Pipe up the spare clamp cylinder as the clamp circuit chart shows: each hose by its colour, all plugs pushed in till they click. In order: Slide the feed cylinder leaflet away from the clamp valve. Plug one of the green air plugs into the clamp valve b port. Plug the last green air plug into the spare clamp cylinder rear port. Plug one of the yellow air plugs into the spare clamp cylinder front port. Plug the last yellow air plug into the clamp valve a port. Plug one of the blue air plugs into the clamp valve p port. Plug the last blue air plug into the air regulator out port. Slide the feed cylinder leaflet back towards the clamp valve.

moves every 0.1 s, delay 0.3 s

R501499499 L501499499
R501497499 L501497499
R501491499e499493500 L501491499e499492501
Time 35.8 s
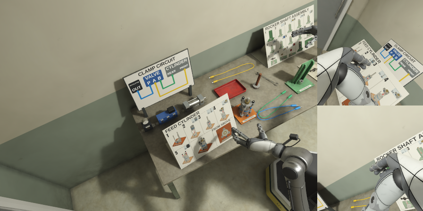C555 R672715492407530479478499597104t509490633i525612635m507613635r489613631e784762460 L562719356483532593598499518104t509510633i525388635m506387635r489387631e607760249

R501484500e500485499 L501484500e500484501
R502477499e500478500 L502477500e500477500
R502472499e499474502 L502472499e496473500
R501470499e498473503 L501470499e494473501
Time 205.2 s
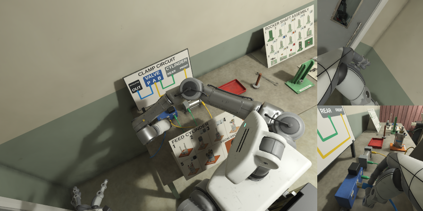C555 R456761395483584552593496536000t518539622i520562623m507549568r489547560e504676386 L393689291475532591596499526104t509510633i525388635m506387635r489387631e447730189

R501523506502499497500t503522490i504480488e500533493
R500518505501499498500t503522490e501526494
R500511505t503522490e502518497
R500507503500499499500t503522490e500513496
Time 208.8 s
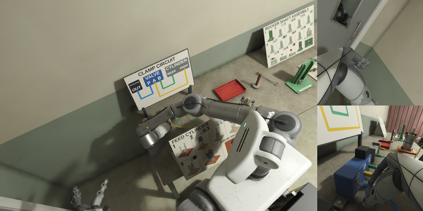C555 R455782402493585552588481543000t518539622i519562623m507549568r489547560e506703384 L393689291475532591596499526104t509510633i525388635m506387635r489387631e447730189

R502501502t502517493i502484492
R502501502t503519492i503483490
R502501502t503521491i504481489e502507500
R502501502t503523490i504480488e502508500
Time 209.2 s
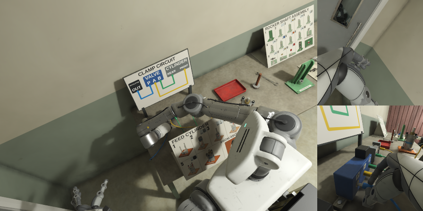C555 R456783402493585553588481543000t518539622i520562623m507549568r489547560e506705385 L393689291475532591596499526104t509510633i525388635m506387635r489387631e447730189

Rt503522490e502506500
R502500501t502517492i503484491
R501499501t502511495i502489494m500500499r500500499
R499497501t502511496i501490495
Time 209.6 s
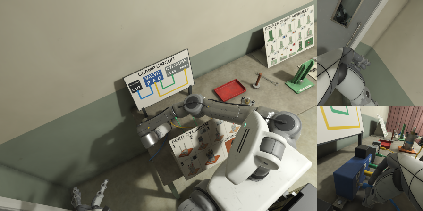C555 R456783403492585553588481543000t518539622i519562623m507549568r489547560e507706385 L393689291475532591596499526104t509510633i525388635m506387635r489387631e447730189

R498497502t502513495i501488494
R499498503t502516493i502486492
Rt502518492i503484491m500500501r500500501
R500498502t503520491i504482489
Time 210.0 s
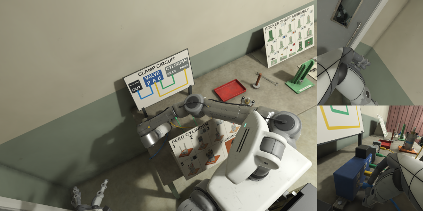C555 R456783403493585553588481543000t518539622i519562623m507549567r489547559e507707385 L393689291475532591596499526104t509510633i525388635m506387635r489387631e447730189

Rt503522490i503479488
Rt503522490i503479487
Rt503522490
Rt503522490
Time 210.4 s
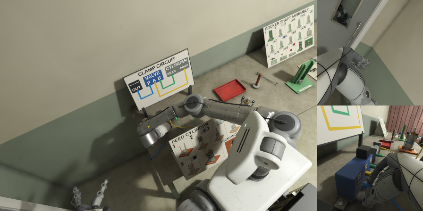C555 R455783403493585553588481543000t518540622i521562623m507549568r489547560e507706385 L393689291475532591596499526104t509510633i525388635m506387635r489387631e447730189

Rt503522490
Rt503522490
R501499502t503522490
R500499504t503522490
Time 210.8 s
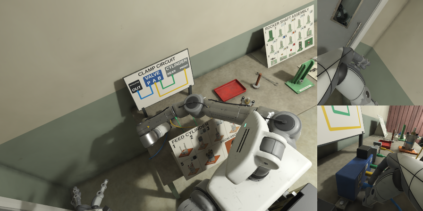C555 R455783403493585553588481543000t518539622i519562623m507549568r489547560e507706385 L393689291475532591596499526104t509510633i525388635m506387635r489387631e447730189

R499499506t503522490
R499499506t503522490
R499498507t503522490
R498499508t503522490
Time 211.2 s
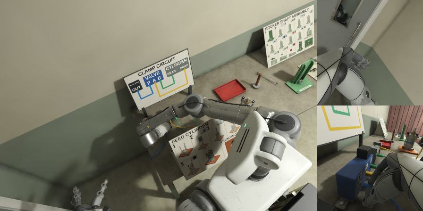C555 R455783404492585553588481543000t518539622i519562623m507549568r489547560e507706385 L393689291475532591596499526104t509510633i525388635m506387635r489387631e447730189

R497499509t503522490i504480488
R497499510t503522490
R498499510t503522490
Rt503522490
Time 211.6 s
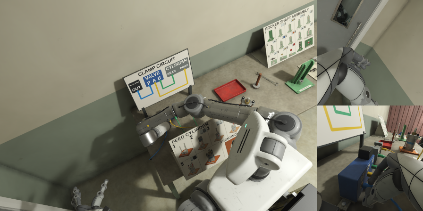C555 R454783405493585552588481543000t518539622i519562623m507549568r489547560e507706385 L393689291475532591596499526104t509510633i525388635m506387635r489387631e447730189

Rt502522490
R500499505t502522490
R501499503t502522490
R501499502t502522490
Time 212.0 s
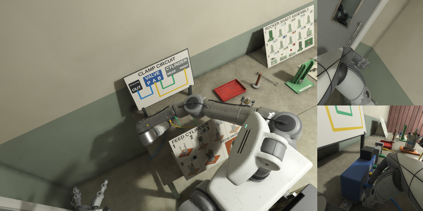C555 R454783406493585552588481543000t518539622i519562623m507549568r489547560e507706385 L393689291475532591596499526104t509510633i525388635m506387635r489387631e447730189

Rt502522490
Rt502522490
Rt503522490
Rt503522490
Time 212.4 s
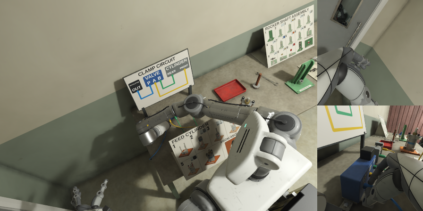C555 R454783406493585553588481543000t518539622i519562623m507549568r489547560e507706385 L393689291475532591596499526104t509510633i525388635m506387635r489387631e447730189

Rt503522490
Rt503522490
Rt503522490
Rt503522490
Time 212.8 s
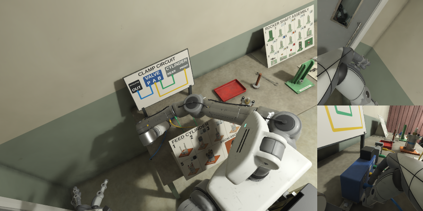C555 R454783406493585553588481543000t518539622i520562623m507549568r489547560e507706385 L393689291475532591596499526104t509510633i525388635m506387635r489387631e447730189

Rt503522490
Rt503522490
Rt503522490
Rt503522490
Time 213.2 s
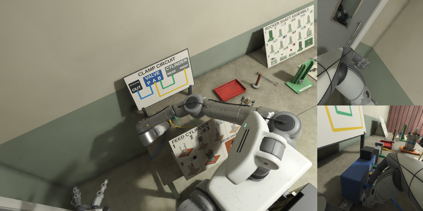C555 R454783406493585553588481543000t518539622i520562623m507549568r489547560e507706385 L393689291475532591596499526104t509510633i525388635m506387635r489387631e447730189

Rt503522490
Rt503522490
R502499501t503522490
R503499499t503522490
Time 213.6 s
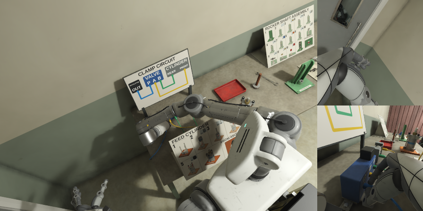C555 R454783406493585553588481543000t518539622i520562623m507549568r489547560e507706385 L393689291475532591596499526104t509510633i525388635m506387635r489387631e447730189

Rt503522490
Rt503522490
Rt503522490
Rt503522490
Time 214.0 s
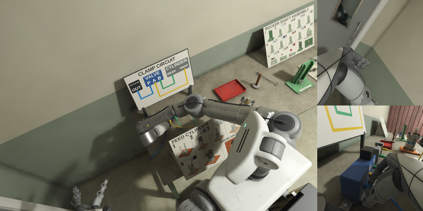C555 R454783406492585553588481543000t518539622i520562623m507549568r489547560e507706385 L393689291475532591596499526104t509510633i525388635m506387635r489387631e447730189

Rt502516493i502485492
Rt500505498i500495498
R502498500t500499500i501500500
Ri501501500
R501499501i501502500
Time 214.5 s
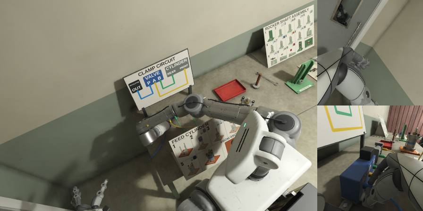C555 R454783406493585553588481543000t518539622i519562623m507549568r489547560e507706385 L393689291475532591596499526104t509510633i525388635m506387635r489387631e447730189

Rt500500499i500502500
R501498500t500497500i500504500
R501494499t499493499i499507500m500499504r500498503
R501490498t499493500i498506500m500499506r500499505
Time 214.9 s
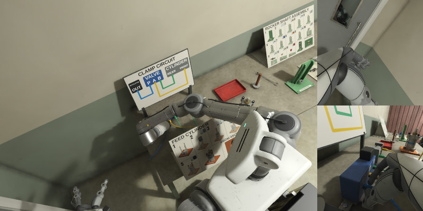C555 R454782406493585553588481543003t517537622i520563623m507549568r489547560e507706385 L393689291475532591596499526104t509510633i525388635m506387635r489387631e447730189

R500486497t499496500m500500506r500499506
R501482495m500500507r500499506
R502477492499500501500m500499506r500499505e497481503
R504473489499500502500m500499505r500498504e495472503
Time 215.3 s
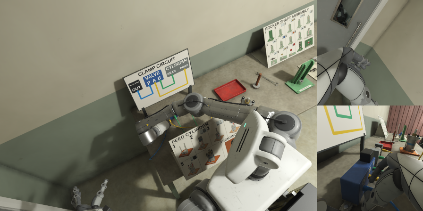C555 R454780406492585553588481543012t516531622i519570623m507548572r489546564e507705386 L393689291475532591596499526104t509510633i525388635m506387635r489387631e447730189

R506472487499500502500m500500502e496469503
R506475487499500502500m500500501e497473502
R504484492
hold
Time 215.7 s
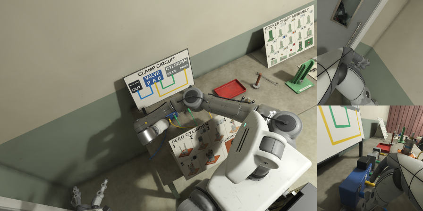C555 R454771402491585552588483544013t516530622i518571623m507547579r489544570e507697388 L393689291475532591596499526104t509510633i525388635m506387635r489387631e447730189

hold
hold
R502499499
hold
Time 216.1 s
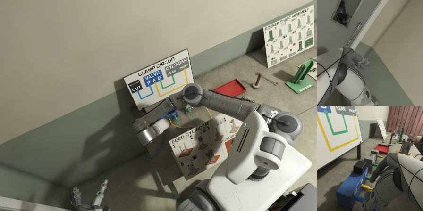C555 R455765399489585552588484544013t516530622i518571623m507547580r489543571e506689389 L393689291475532591596499526104t509510633i525388635m506387635r489387631e447730189

Li499500500m500502500
Li497500500m499521498r499511501
Li494500500m499547484r499545493
Li493500500m500558458r500563468
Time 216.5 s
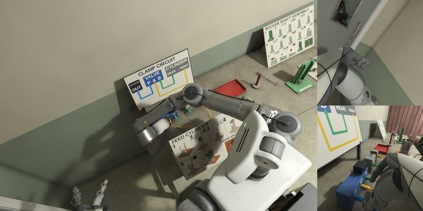C555 R455765399490585552588484544013t516530622i518571623m507547580r489543571e506689389 L393689291475532591596499526104t509510633i525388635m506387635r489387631e447730189

Lm501542454r501554444
Li497500500m501518467r502525450
hold
Lm500501493r500500492
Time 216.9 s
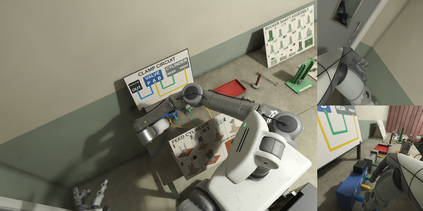C555 R455765399490585552589484544013t516530622i518571623m507547580r489543571e506689389 L393689291475532591596499526078t509510633i518388634m505444606r487444612e447730189

Lt500498501i500503501m500500495r500500497
R501498500499500501500 L502500500500499499500t501494501i500507501
R501496501499501502500e500493500 L502503501500499497500t501491501i500510501
R502492502498501505500e501485503 L503508503500497494500t502490500i500510500
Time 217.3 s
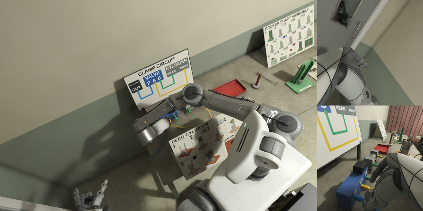C555 R455765399490585552588484544013t516530622i518571623m507547580r489543571e506689389 L393689291475532591596499526073t509510633i516388634m506453583r489457573e447730189

R503487502498501507500e504478507 L503513505500495491500t501493500i500510500
R503481503496502510500 L504518507500494487500i500510497
R504477503495503512500 L505522508500493484500t501498499i500511493
R504472504494503514500e518471521 L505523508500492483500t501494499i500510490
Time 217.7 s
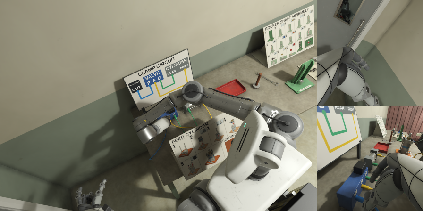C555 R455763400486585550589489543013t516530622i518571623m507547580r489543571e507686390 L393692292474534591595493529056t510499636i516400635m506453580r489457571e446729189

R505470504494503516500 L505524508500492483500t502491496i500509491
R506468504494503517500 L504524507500492482500t502490493i500509495
R506467505494504518500 L504523507499492482500t503490490i501510498
R508467506494504517500 L505524508499491482500t503490492i501506500
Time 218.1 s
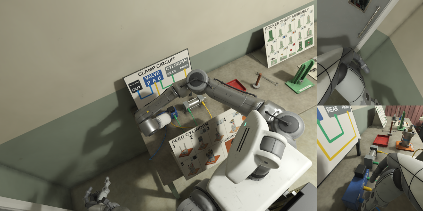C555 R456754401472585546591508540013t516530622i518571623m507547580r489543571e512676397 L394702295473539588588473539044t511494634i516415627m506453580r489457571e440727192

R511468508494503515500 L505524508499491483500t502490495i501505500
R516468510495501513500 L504524508500492483500t501492498i500504500e484489509
R521468513496500512500 L503524508500492483500t501494500e485481504
R527468515497499509500 L504524507500492482500t501495500e485482506
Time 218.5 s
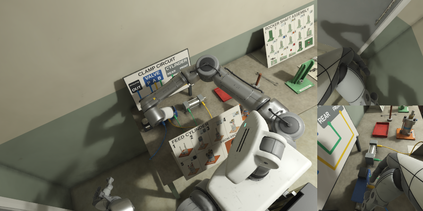C555 R458739403452578540587536533013t516530622i518571623m507547580r489543571e528663410 L396714299473547584571450550024t515479623i518425624m506453580r489457571e431723197

R533468518497498507500 L504524507499492482500t499503500i500502500e485485508
R537469521498497505500 L504524508500492482500t500499499i501506498m500500499r500499499e486484507
R539469523498496504500 L504524508500492482500t500498500i500501500m500499500r501500500e488487506
R541469523499496503500 L504524507500492482500t500496499i500502499
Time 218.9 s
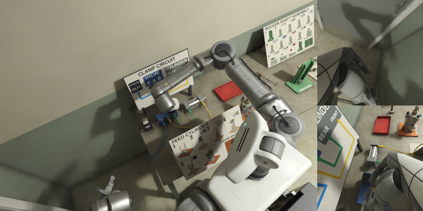C555 R466728408442572537581549532013t516530622i518571623m507547580r489543571e541657417 L397723302476552582553437556016t516473622i518428624m506453580r489457571e427718199

R541468522499496503500 L503524507500492483500t501493499i501504499m500500498r500500498
R541468522498496503500 L503525507500492483500t500498500i500499500m500500501r499500500
R540468523498496503500e561496504 L503524508500492483500m500500501r500500501
R541468523498496503500 L503524508500492482500i499496501
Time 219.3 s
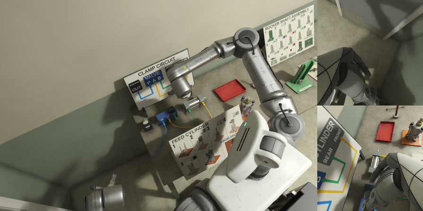C555 R481715417435569532576554536013t516530622i518571623m507547580r489543571e564650423 L398734305480558579529426561014t516472622i518430623m506453580r490457571e422714202

R541469524498496503500 L503525508500492482500
R541468523498496503500 L504525507501492482500
R541468523498496503500 L504525507501492483500
R541468522499496503500 L503525507500492483500
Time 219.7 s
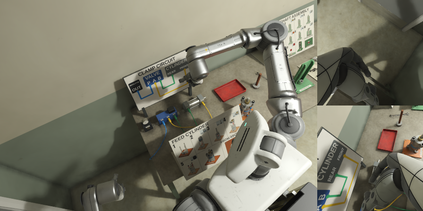C555 R499700427430567526570559539013t516530622i518571623m507547580r489543571e597646423 L399746309487563577499423563013t516470622i518428624m506453580r490457572e420721209

R541469523499496503500 L503525508500492483500
R541469523498496503500 L503525508500492483500e498509510
R541469523498496504500 L503525508501492483500e499507507
R541468522498496504500 L502525506500492483500e501512510
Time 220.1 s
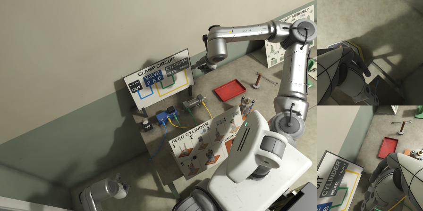C555 R514688434426564521566562541013t516530622i518571623m507547580r489543571e615646419 L400756311493565576475425562013t516470622i518428624m506453580r490457572e420727213

R541468522498496503500 L502525506500491483500
R538469521498496503500 L502525507501491483500
R535473520498496503500 L503526508501492483500
R530477517499497502500 L503526507501492483500
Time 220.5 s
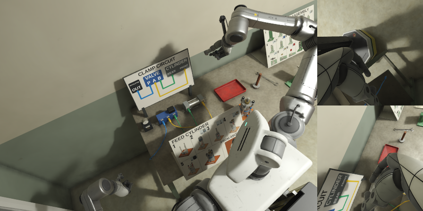C555 R530675443422561514560567543013t516530622i518571623m507547580r489543571e633646410 L401766315501566575451435558013t516470622i518428624m506453580r490457572e420732217

R525481513499498502500 L502526507500492483500
R518486509499498502500 L502527507500491483500
R512490506 L502526507501491483500
R506494503 L503526507501491483500
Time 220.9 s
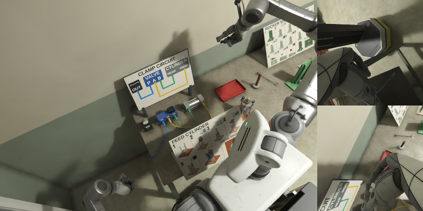C555 R544665451420559509556570545013t516530622i518571623m507547580r489543571e643647403 L403777318508565576430450550013t516470622i518428624m506453580r490457572e423740222

L503526506500492483500
L502526507500492483500e509520520
L502526507501492483500
L503525506500492485500
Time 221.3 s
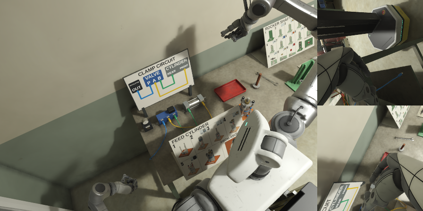C555 R548661453419558507554571545013t516530622i518571623m507547580r489543571e645647401 L404788321515562577414470541013t516470622i518428624m506453580r490457572e426748228

L503521505500493487500
L502515504500494490500
L501511503500496493500
L501505501500498497500
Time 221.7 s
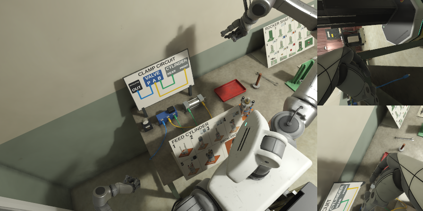C555 R548661453419558507554571545013t516530622i518571623m507547580r489543571e645648401 L405800324521557579405493530013t516470622i518428624m506453580r490457572e430756237

L501501500500499499500
hold
hold
hold
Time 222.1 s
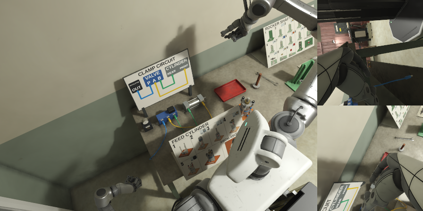C555 R548661453419558507554571545013t516530622i518571623m507547580r489543571e645648401 L405803325522556580404500527013t516470622i518428624m506453580r490457572e431758240

hold
L500499499
R500500498
hold
L500499499
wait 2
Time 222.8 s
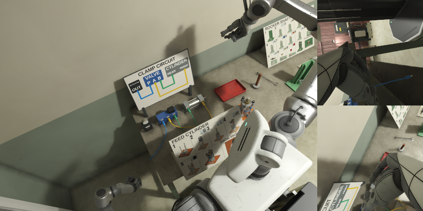C555 R548662453419558507554571545013t516530622i518571623m507547580r489543571e645648401 L405803325522556580403500526013t516470622i518428624m506453580r490457572e431758240

L502501500
L504505502500499500500
L508512505500498500500
L512519509500497500500
L516526512500496500500
L519531515499495500500
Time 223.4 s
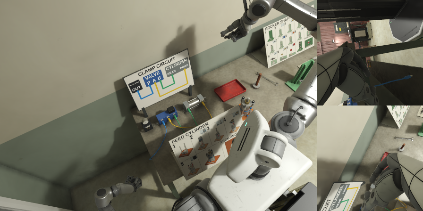C555 R548662453419558507554571545013t516530622i518571623m507547580r489543571e645648401 L406804326521556580403500526013t516470622i518428624m506453580r490457572e431758240

L521535517499495500500
L522537517499495500500
L523537517499494500500e521517516
L522537517499494500500
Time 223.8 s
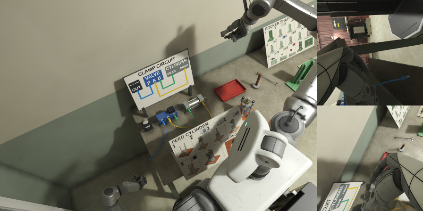C555 R548662453419558507554571545013t516530622i518571623m507547580r489543571e645648401 L411814331517557581402500521013t516470622i518428624m506453580r490457572e436763242

L522537518499494500500
L521537518499494500500
L519533516499495500500
L517527513500496500500
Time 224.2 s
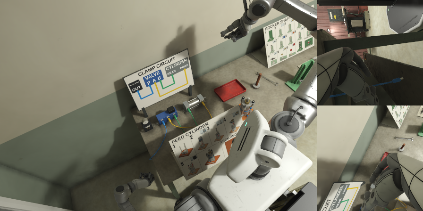C555 R548662453419558507554571545013t516530622i518571623m507547580r489543571e645647401 L420829338512557581401501513013t516470622i518428624m506453580r490457572e445769248

L513520510500497500500
L509514506499497501500
L504507503
hold
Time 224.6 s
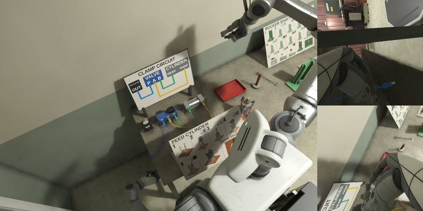C555 R548662453419558507554571545013t516530622i518571623m507547580r489543571e645647401 L428843345506558581400502507013t516470622i518428624m506453580r490457572e451773255

hold
hold
L500501500
L501503502
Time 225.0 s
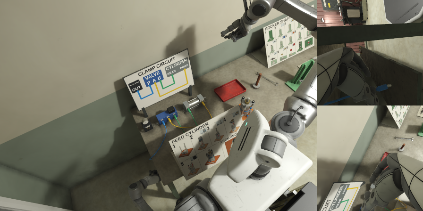C555 R548662453419558507554571545013t516530622i518571623m507547580r489543571e645647401 L430848347504559581400501504013t516470622i518428624m506453580r490457572e453774257

L501506506501500499500
L501509509
L501511512
L502512514500500499500
L502512517
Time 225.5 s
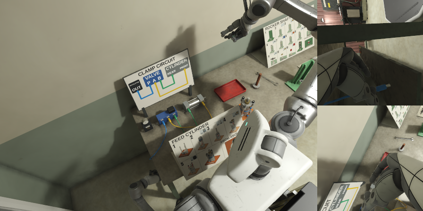C555 R548662453419558507554571545013t516530622i518571623m507547580r489543571e645647401 L431849348504558581400502504013t516470622i518428624m506453580r490457572e452774259

L502511517
L500508515
L500505513500500500500
L500503510
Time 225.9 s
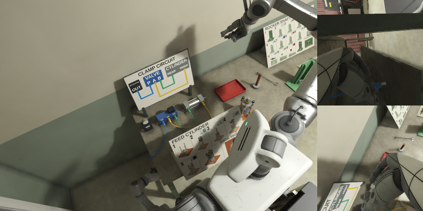C555 R548662453419558507554571545013t516530622i518571623m507547580r489543571e645647401 L431854354505557582400503504013t516470622i518428624m506453580r490457572e451773269

L500501506
L500500502
hold
hold
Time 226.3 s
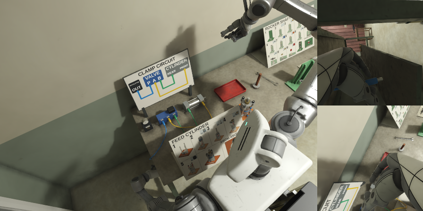C555 R548662453419558507554571545013t516530622i518571623m507547580r489543571e645647401 L432857360505557582400503504013t516470622i518428624m506453580r490457572e449771279

hold
hold
Lt500497500i500504500
Lt501495500i501505500
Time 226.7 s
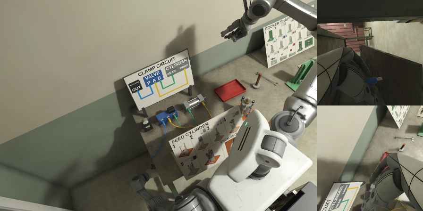C555 R548662453419558507554571545013t516530622i518571623m507547580r489543571e645647401 L432857361505557582400503504013t516470622i518428624m506453580r490457572e449771280

Li501505500
Lt501495500i501505500
Lt501495500i500505500
Li500505500
Lt501496500i500505500
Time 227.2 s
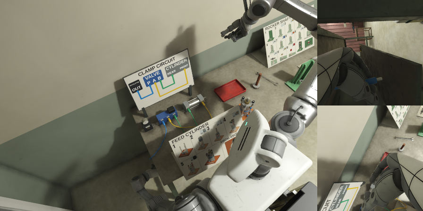C555 R548662453419558507554571545013t516530622i518571623m507547580r489543571e645647401 L432857361505557582400503504007t517466622i519432624m506453580r490457572e449771280

Lt500496498i501505497r500500499
Lt501487495i502513492m500500497r500500497
Lt502480491i504520487
Lt502478491i504520488m500500496r500500497
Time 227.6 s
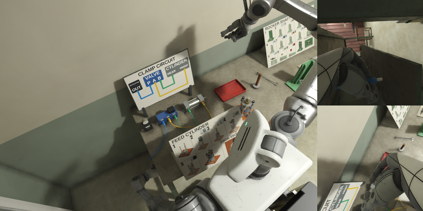C555 R548662453419558507554571545013t516530622i518571623m507547580r489543571e645647401 L432857361505557582400503504002t518462622i519436625m507453580r490457572e449771280

Lt502478491i504520489m500500497r500500497
Lt502479491m500500497r500500497
Lt502479491m500500497r500500497
Lt502479491i504521488m500500497r500500497
